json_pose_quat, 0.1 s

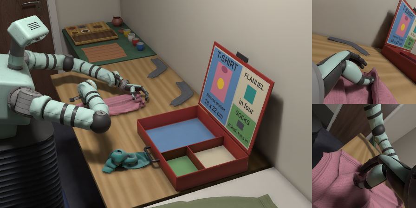R 398 9 818, 2 17 -99, 15 97 17, 33, tips 13 17 104, 18 62 105, 3 62 105. L 683 -38 813, 0 -91 -41, -100 0 0, 36, tips 13 -15 104, 18 -64 105, 3 -64 106. Base. Camera 61 -1792 1882, 32 80 -51, 92 -38 -2
{"right": {"position": [0.398, 0.009, 0.818], "rotation": [0.004, 0.074, 0.994, 0.086], "gripper": 0.033, "thumb": [0.013, 0.017, 0.104], "index": [0.018, 0.062, 0.105], "middle": [0.003, 0.062, 0.105]}, "left": {"position": [0.683, -0.038, 0.813], "rotation": [0.385, 0.592, -0.594, 0.386], "gripper": 0.036, "thumb": [0.013, -0.015, 0.104], "index": [0.018, -0.064, 0.105], "middle": [0.003, -0.064, 0.106]}, "base": [0.000, 0.000, 0.000]}

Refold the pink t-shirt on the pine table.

{"right": {"position": [0.398, 0.008, 0.835], "rotation": [0.004, 0.079, 0.994, 0.077]}, "left": {"position": [0.683, -0.026, 0.816]}}
